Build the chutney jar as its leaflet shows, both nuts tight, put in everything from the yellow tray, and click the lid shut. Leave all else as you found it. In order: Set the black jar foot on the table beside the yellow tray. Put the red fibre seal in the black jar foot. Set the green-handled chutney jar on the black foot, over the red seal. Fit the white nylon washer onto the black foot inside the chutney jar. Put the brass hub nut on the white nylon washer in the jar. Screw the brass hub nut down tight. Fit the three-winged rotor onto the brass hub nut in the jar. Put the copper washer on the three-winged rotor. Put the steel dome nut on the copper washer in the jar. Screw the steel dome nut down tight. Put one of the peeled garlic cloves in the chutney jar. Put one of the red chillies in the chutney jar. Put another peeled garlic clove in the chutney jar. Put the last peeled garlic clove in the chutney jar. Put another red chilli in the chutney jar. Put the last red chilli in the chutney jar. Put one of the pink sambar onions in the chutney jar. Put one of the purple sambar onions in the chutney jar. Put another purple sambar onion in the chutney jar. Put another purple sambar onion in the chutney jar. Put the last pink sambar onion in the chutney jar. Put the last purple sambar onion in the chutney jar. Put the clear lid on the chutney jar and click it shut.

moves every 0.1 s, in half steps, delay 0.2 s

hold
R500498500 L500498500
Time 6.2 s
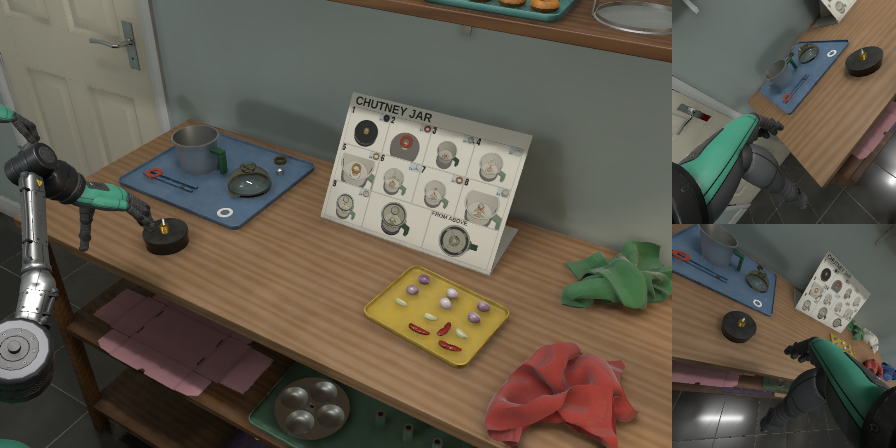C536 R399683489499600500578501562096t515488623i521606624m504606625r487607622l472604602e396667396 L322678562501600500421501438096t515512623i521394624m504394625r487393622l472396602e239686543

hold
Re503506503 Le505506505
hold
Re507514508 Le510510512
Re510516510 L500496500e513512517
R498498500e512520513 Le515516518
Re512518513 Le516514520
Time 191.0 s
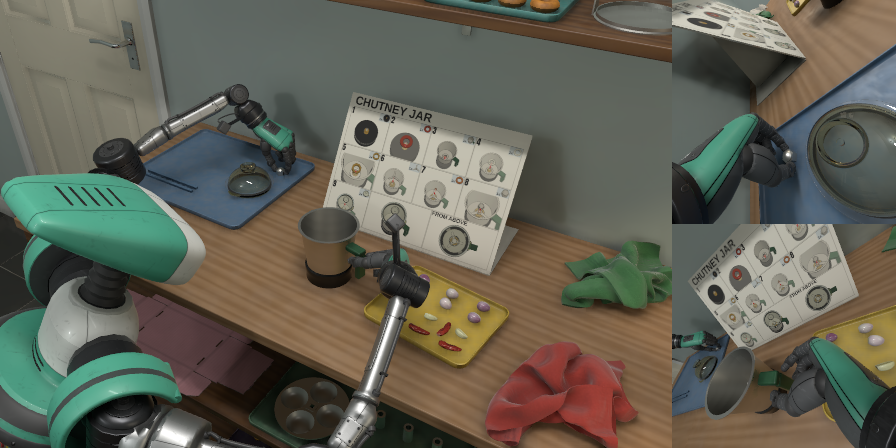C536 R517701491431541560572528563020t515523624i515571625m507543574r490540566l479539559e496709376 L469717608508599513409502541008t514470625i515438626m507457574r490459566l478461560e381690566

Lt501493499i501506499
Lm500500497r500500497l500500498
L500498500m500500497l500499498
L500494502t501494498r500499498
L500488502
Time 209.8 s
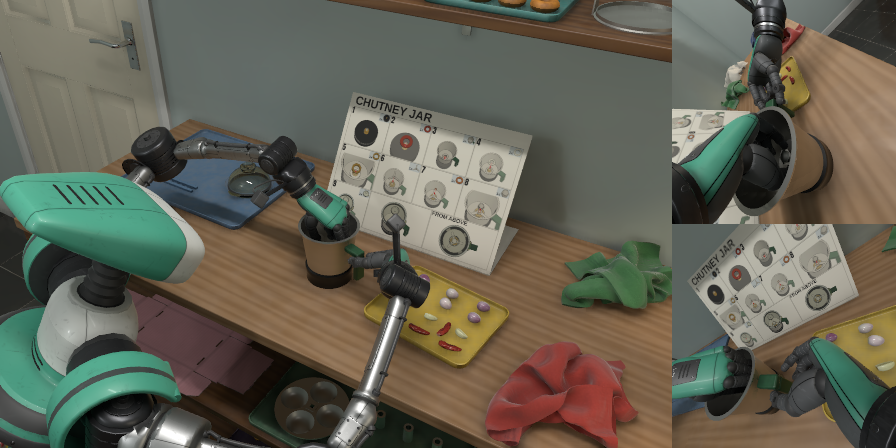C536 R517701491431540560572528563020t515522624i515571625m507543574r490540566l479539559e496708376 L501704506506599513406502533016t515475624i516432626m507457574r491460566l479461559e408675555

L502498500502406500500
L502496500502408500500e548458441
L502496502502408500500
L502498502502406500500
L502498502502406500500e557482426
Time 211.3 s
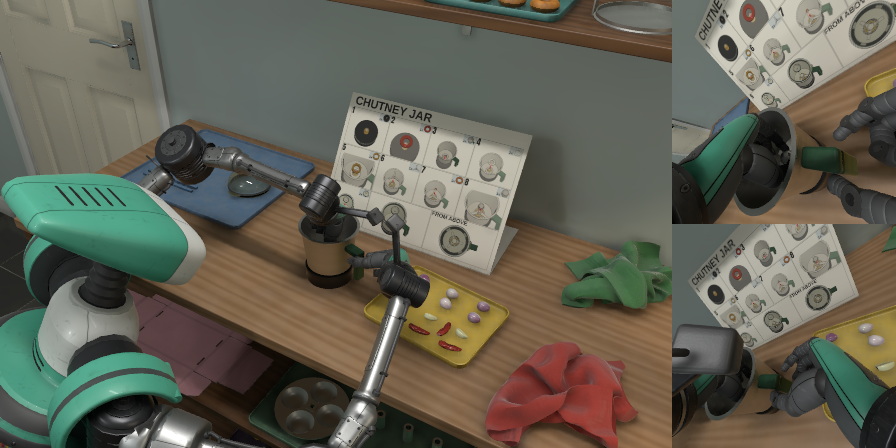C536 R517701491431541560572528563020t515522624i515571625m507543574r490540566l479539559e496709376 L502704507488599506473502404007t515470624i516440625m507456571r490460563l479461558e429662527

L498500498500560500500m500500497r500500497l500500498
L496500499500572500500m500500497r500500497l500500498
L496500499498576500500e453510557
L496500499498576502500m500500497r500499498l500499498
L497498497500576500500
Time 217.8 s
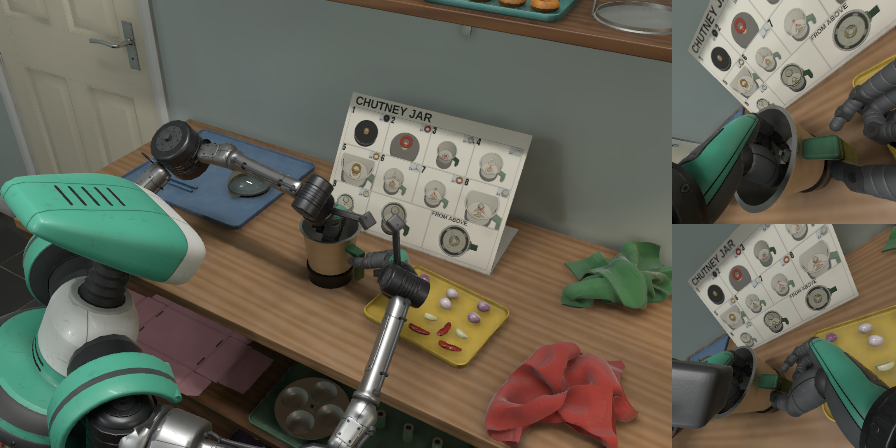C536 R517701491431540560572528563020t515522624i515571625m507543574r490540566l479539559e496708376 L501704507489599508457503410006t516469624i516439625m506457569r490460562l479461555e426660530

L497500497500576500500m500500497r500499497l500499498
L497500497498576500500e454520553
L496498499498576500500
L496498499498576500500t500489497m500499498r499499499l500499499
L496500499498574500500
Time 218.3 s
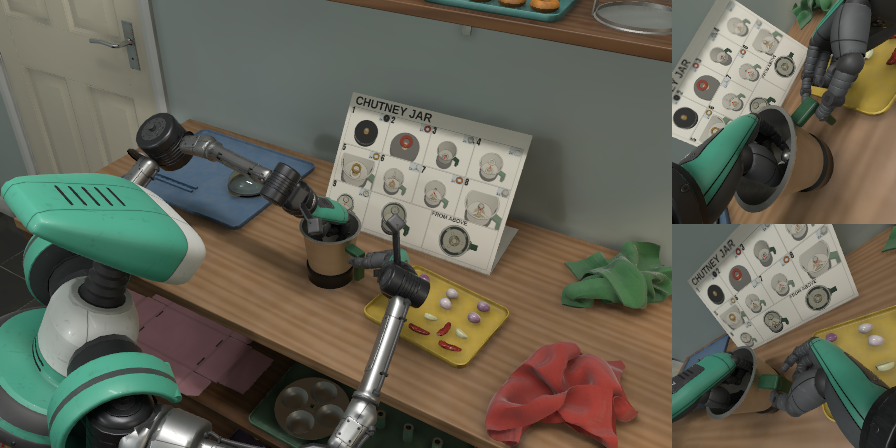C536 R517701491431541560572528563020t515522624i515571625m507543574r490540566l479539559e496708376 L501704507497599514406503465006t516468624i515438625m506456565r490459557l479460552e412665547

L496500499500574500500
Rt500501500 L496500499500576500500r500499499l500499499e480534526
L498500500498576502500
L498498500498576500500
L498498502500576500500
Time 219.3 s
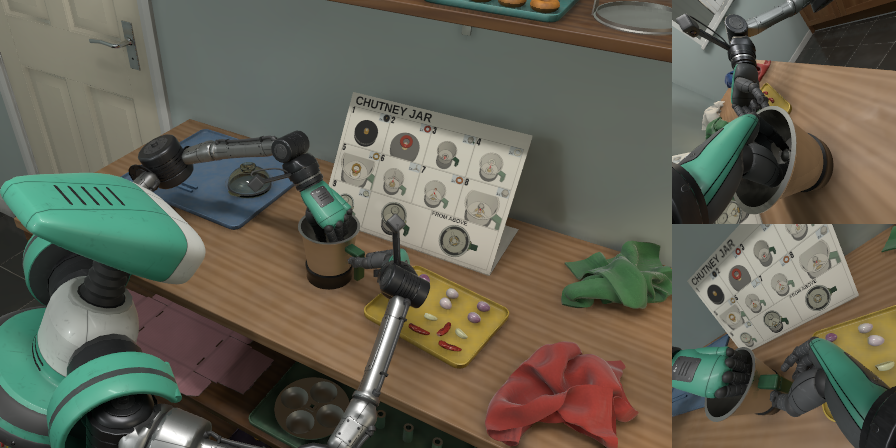C536 R517701491431541560572528563020t515522624i515571625m507543574r490540566l479539559e496708376 L501704506513599507445502584007t515469624i515438625m506455563r490458556l478458551e411683556

L500498502500576500500
L500498502500568500500
L500498500500552500500
L498496500502532500500t500494498i501506498
L498496500502514500500t499500500i500500501
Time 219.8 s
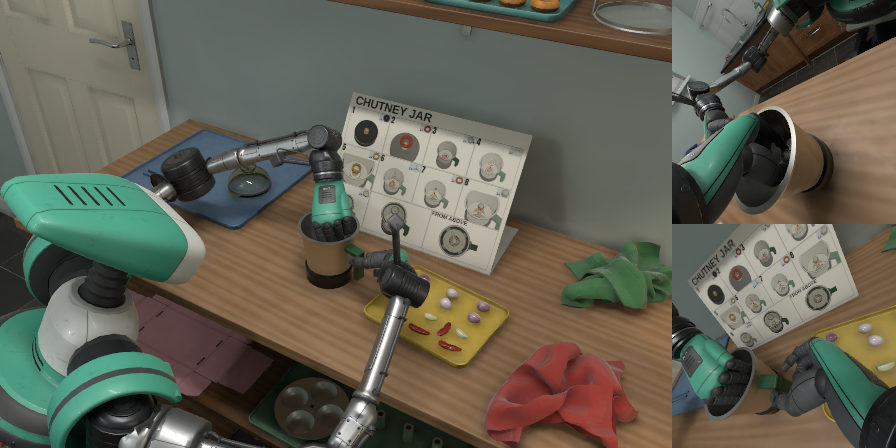C536 R517701491431541560572528563020t515522624i515571625m507543574r490540566l479539559e496708376 L501704507515599496511502599007t515469624i515438625m506455563r490458556l478458551e425686547

L498494500t500501500i500499500
Lt500501500i500499500
Lt500502500i500498499
L500500500t500502500i500497500
Lt500504500i500497500
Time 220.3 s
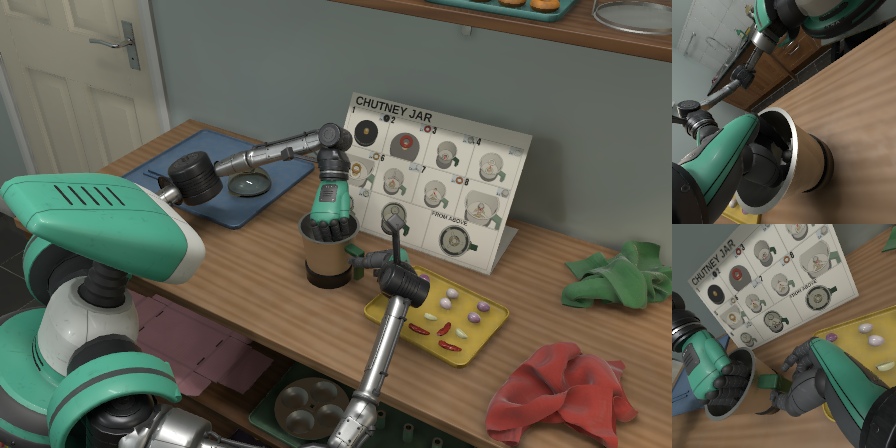C536 R517701491431541560572528563020t515522624i515571625m507543574r490540566l479539559e496708376 L501703506514599495526502597010t515471625i515437626m506455563r490458556l478458551e428686544

Lt500503500i500497500m500501503r500502502l500501501
Lm500501507r500502506l501502505
Lm500502507r500501506l500501504
L500500500m500500505r500500504l501502504
Lm500499505r500500502l501502503
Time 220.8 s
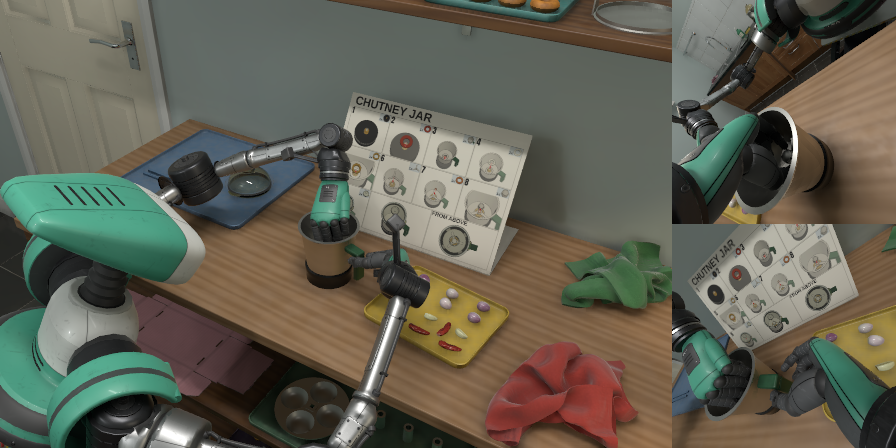C536 R517701491431540560572528563020t515522624i515571625m507543574r490540566l479539559e496708376 L501704506514599495526501597015t515475624i515432625m507457568r490460560l478460554e428686543

L498500500500498500500r500500502l501501504
L498502500500482500500r500500502l500500502
L498502498500460500500r500500502l500500501e466498532
L498500498500434500500r500500502l500500501
L498498498500416500500
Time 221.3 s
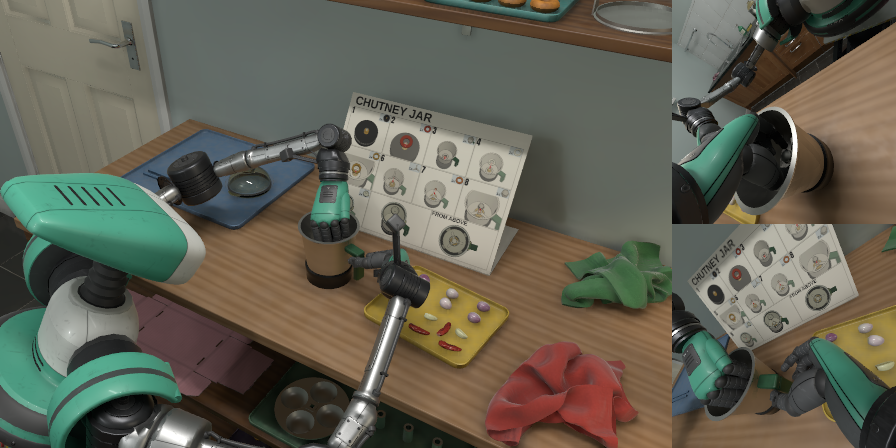C536 R517701491431540560572528563020t515522624i515571625m507543574r490540566l479539559e496708376 L501704506514599496520501598015t515475624i515432625m507456574r490460564l479461559e427686545

L500498498500408498500e433486543
L500500498500408498500
L500498498498408498500e446468521
L500498498498406498500
L500498498500406498500
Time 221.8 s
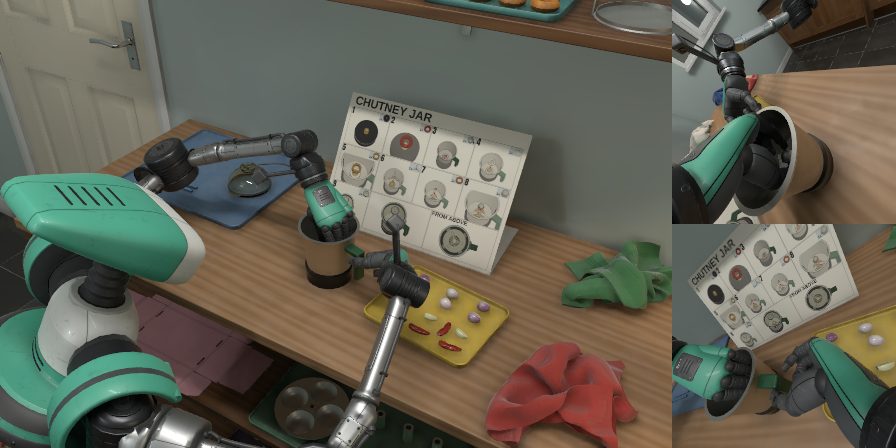C536 R517701491431540560572528563020t515522624i515571625m507543574r490540566l479539559e496708376 L501704506512599508441501581016t515475624i515432625m507456574r490460566l479461560e409681556

L502498498500408500500e491448484
L502498500500408500500
L502498500502406498500
L502498500502406498500
L504496501502406500500e545452442
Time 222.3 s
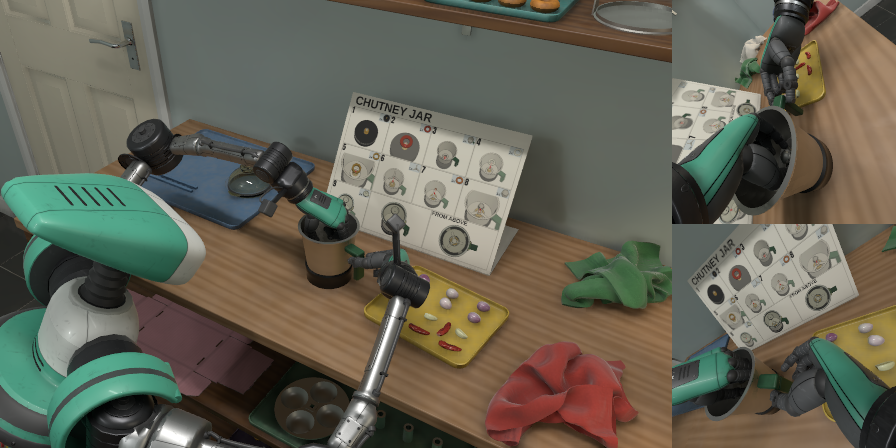C536 R517701491431540560572528563020t515523624i515571625m507543574r490540566l479539559e496709376 L501704506503599513400502507016t515475624i515432625m507456574r490460566l479461560e408669552

L503498503502406500500
L502498500504406501500
L500500502504406501500e557478426
L502498502502410500500t500497500i500502500
L500496500502426502500t500494500i500504500
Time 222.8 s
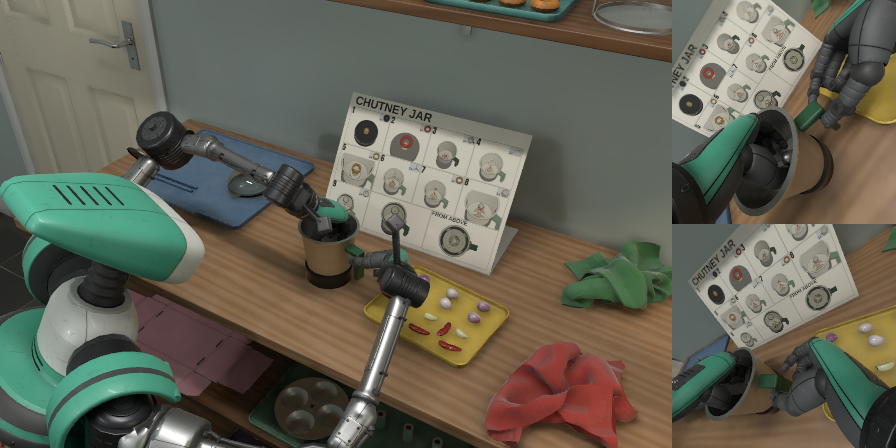C536 R517701491431541560572528563020t515523624i515571625m507543574r490540566l479539559e496708376 L501704507493599511425502434016t515475624i515432625m507456574r490460566l479461560e419661539

L498498500502448502500i500504500
L498500502502472500500t500497500i500504500e516498475
Lt500501500i500504500
L500498500i500504500
Lt500494499i500502499
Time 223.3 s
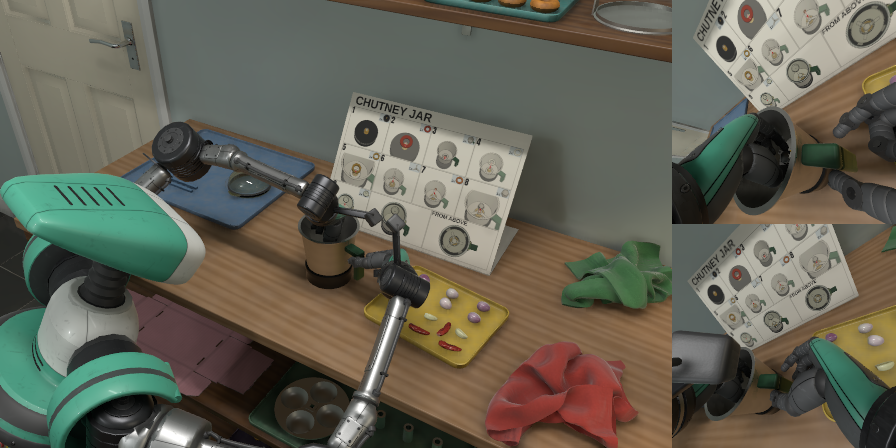C536 R517701491431540560572528563020t515523624i515571625m507543574r490540566l479539559e496709376 L501704507488599505474502403010t515471625i516437625m507456574r490460566l479461560e428660526

L498500500500504502500t501489497i501506497m500500498r500500498l500499498
L498500500500516502500t502485496i502511496m500500497r500500497l501500497
L498498500500532500500t501487496m500500497r500500497l501499497
L498498500500552498500m500500497r500500497l501499497
L498498498500568500500m500500497r500500497e459498548
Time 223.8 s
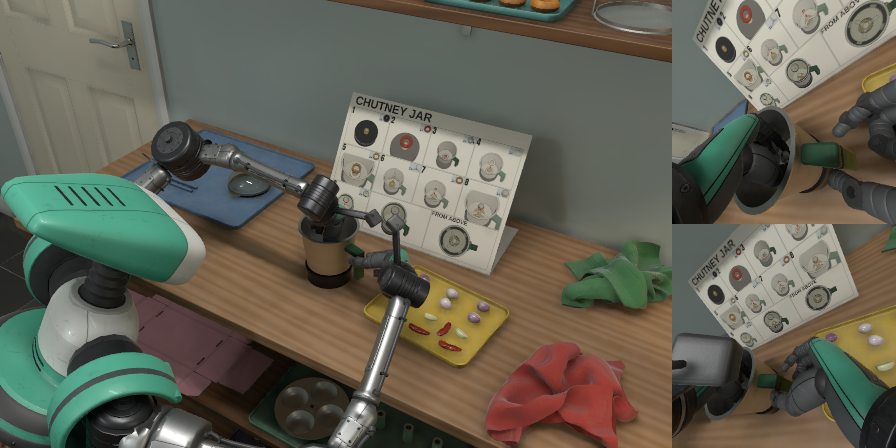C536 R517701491431540560572528563020t515523624i515571625m507543574r490540566l479539559e496708376 L501704507488599507466502406007t515469624i516439625m507456572r490460563l479461557e427659528

L498498498500574500500m500500497r500500497l500500498
L498498498498576500500
L497498497498576500500m500500497r500499497l500500498e455522558
L496498499498576500500
L496500499498576500500m500500497r500499498l500499498
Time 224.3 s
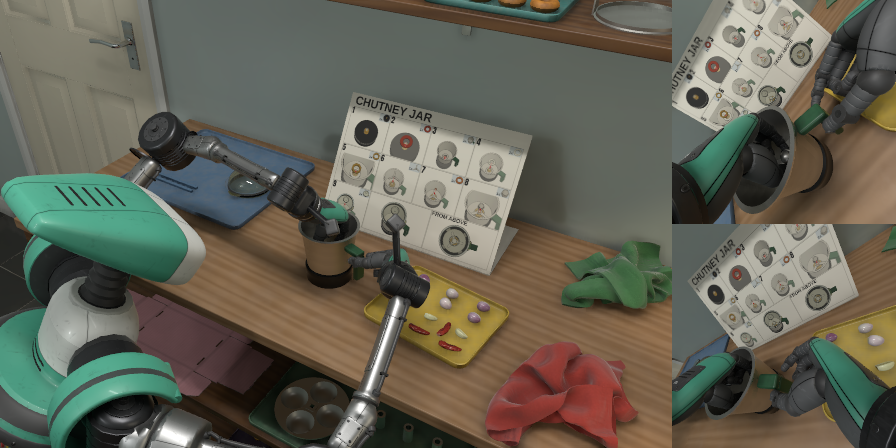C536 R517701491431540560572528563020t515523624i515571625m507543574r490540566l479539559e496709376 L501704507493599513420502440007t516469624i516439625m507456568r490460560l479460554e418661540

L496500499498576500500e464534543
L496498499498576500500t500489497m500499497r500499499
L496498499498574500500
L498500500498574500500
L498498500500576502500r499499499l500499499e497534516
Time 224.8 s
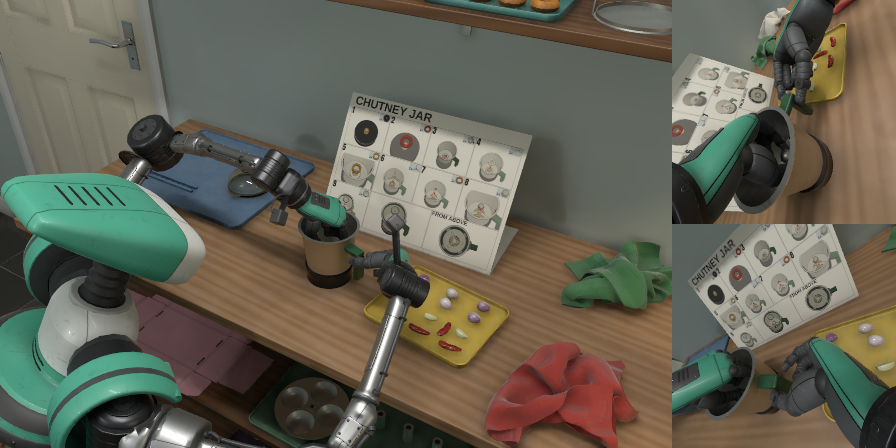C536 R517701491431541560572528563020t515522624i515571625m507543574r490540566l479539559e496708376 L501704506505599514401503514007t515469624i516438625m507455563r490458557l478459552e406672554

L498498500500576502500
L498498500498576500500
L498498502498576500500
L498498502500576500500
L500498502500576500500e545516479
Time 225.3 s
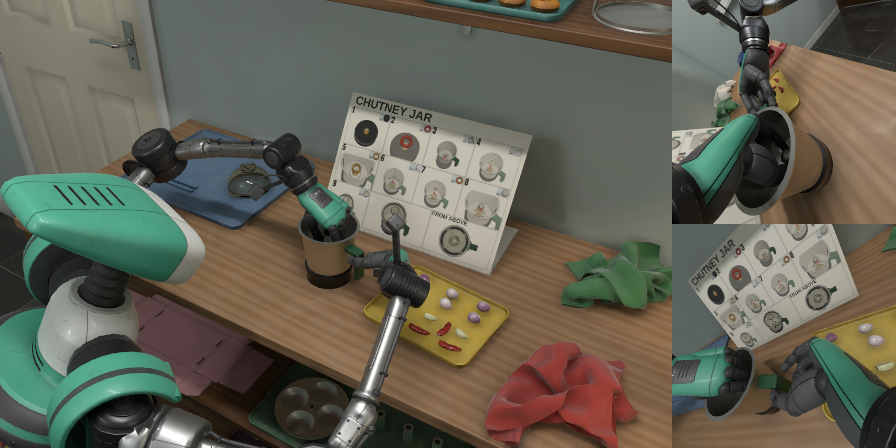C536 R517701491431541560572528563020t515522624i515571625m507543574r490540566l479539559e496708376 L501704506512599508434502575007t515469624i516439625m507455562r490457556l478458551e409682556

L500498502500576500500
L500498502500576500500
L498498500500574500500
L498498500502562500500e548494457
L498496500502544500500t500491498i501508498
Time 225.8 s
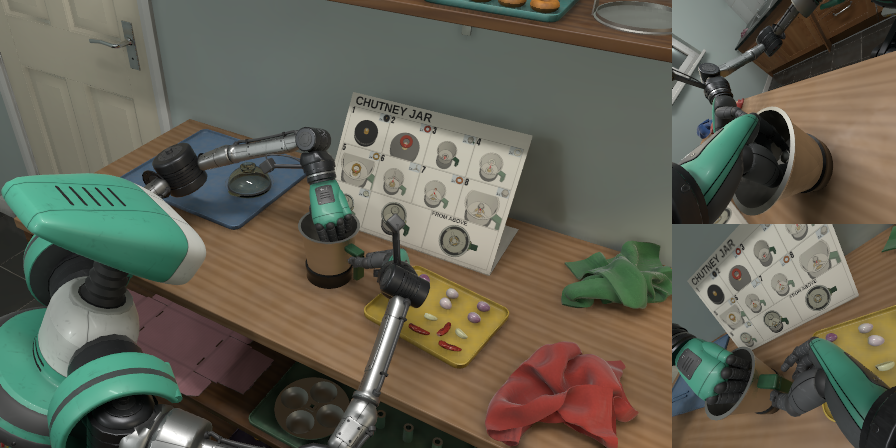C536 R517701491431541560572528563020t515522624i515571625m507543574r490540566l479539559e496709376 L501704507515599498499502600007t515469624i516439625m507455562r490457556l478458551e423686549

L498496500502522500500t500497499i500503499
L498496500t500501500i500499500
L500494500502502500500t500501500
Lt500502500i500498500
Lt500502500i500498500
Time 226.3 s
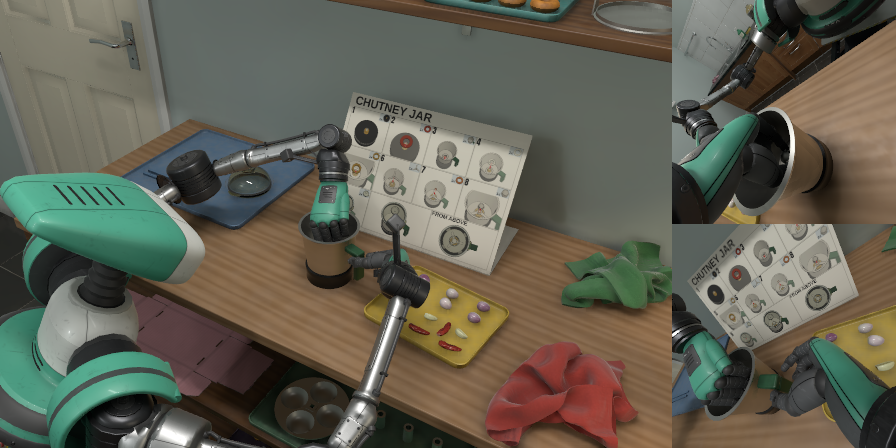C536 R517701491431540560572528563020t515522624i515571625m507543574r490540566l479539559e496708376 L501704507514599495526502597010t515471624i516437625m507455562r490457556l478458551e428685544

Lt500503500i500497500
L498500500t500503500m500501504r500502502l500501501
Li500498500m500501506r500502506l501502505
L500500500m500500506r500500505l500501503
L500500498i499499500m499500506r500500503l501501505
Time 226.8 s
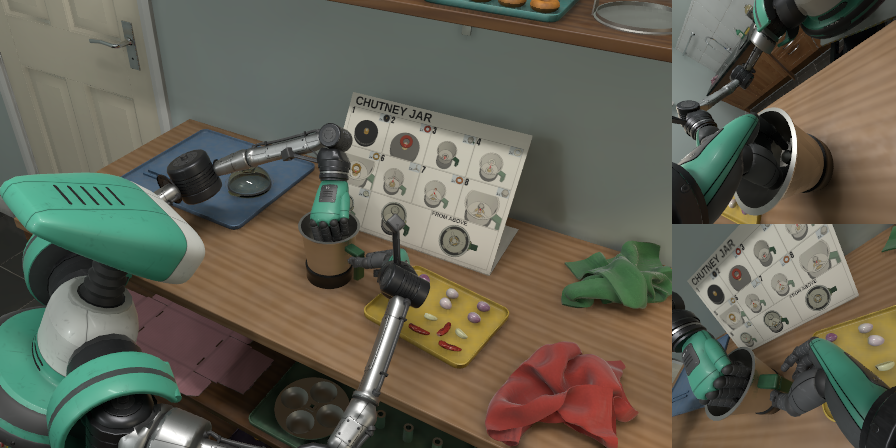C536 R517701491431540560572528563020t515523624i515571625m507543574r490540566l479539559e496708376 L501704506514599495526501596014t515474624i516434625m507456565r490459557l478459552e428685544

L500500498i499499500m499501505r500500502l501501504
L500500498500496500500r500500502
L500500500500480500500m500500502r500500502l500500502
L498502500500460500500m500500502r500500502
L498500500500436500500r500500502l500500501e445498545
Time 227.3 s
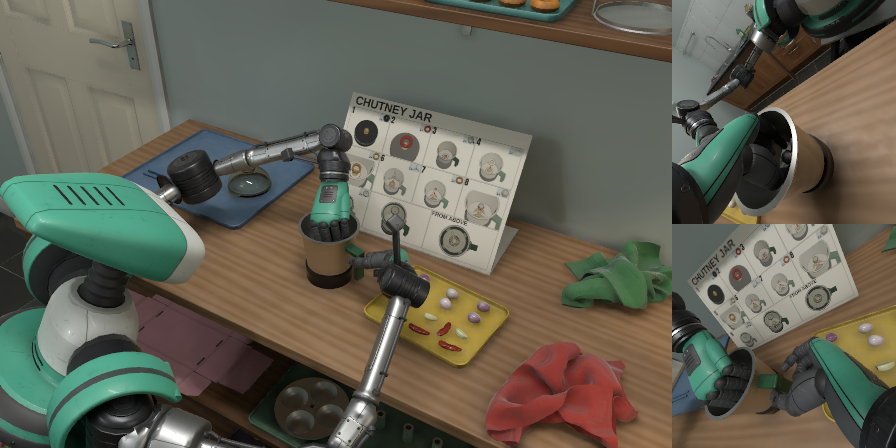C536 R517701491431540560572528563020t515523624i515571625m507543574r490540566l479539559e496708376 L501704506514599495525501597015t515475624i515432625m506457572r490459563l479461558e428685544

L498500498500418500500
L498498498500408500500r500501501
L500498498498406498500r500501501e438474531
L500498498498408498500
L500498498500408498500
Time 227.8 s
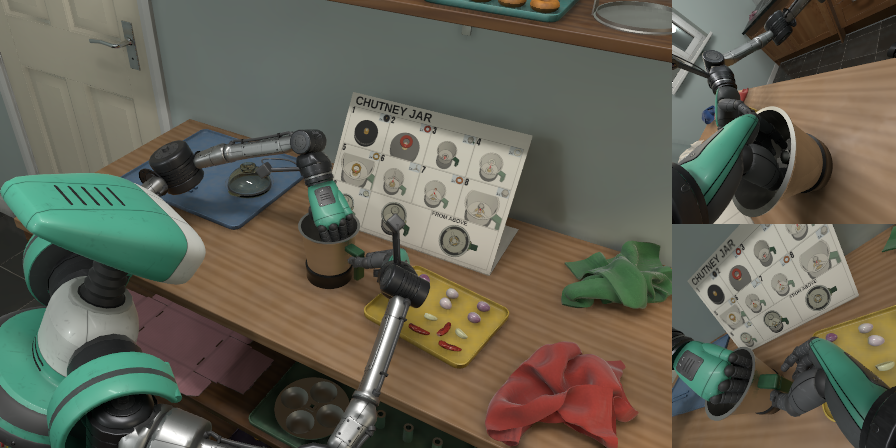C536 R517701491431541560572528563020t515523624i515571625m507543574r490540566l479539559e496708376 L501704506513599504464501593015t515475624i515432625m506457574r490459565l478461559e415684554

L502500498500406498500
L502500498500406498500e489446483
L502498498500408500500
L502496500502408500500
L502498500502406500500e535448450
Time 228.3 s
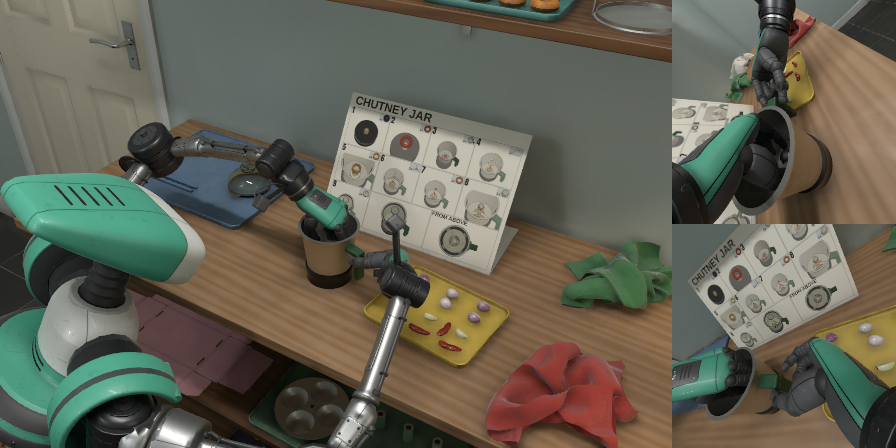C536 R517701491431540560572528563020t515523624i515571625m507543574r490540566l479539559e496708376 L501704506506599513403502524015t515475624i515432625m506457574r490460566l478461559e406670553

L502498502502406500500
L502498502504406501500e559480443
L502500502504406501500
L503500503502406500500e559482429
L502496502502410500500t500497500i500502500
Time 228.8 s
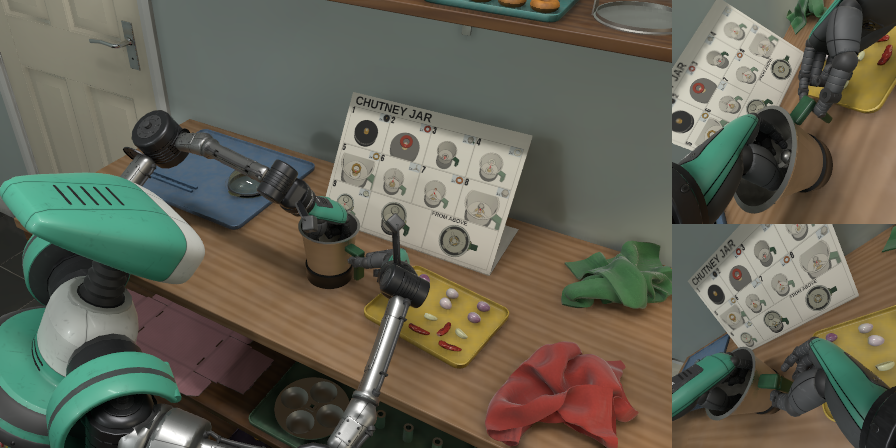C536 R517701491431541560572528563020t515523624i515571625m507543574r490540566l479539559e496709376 L501704506494599511419502442015t515475624i515432625m506457574r490460566l478461559e419662540

L498496500503426503500t500495500i500504500e542490438
L498500500503446503500t500495500i500505500
L498498500502470500500t500495500i500505500
Lt500501500i500505500
Lt500499500i500501500
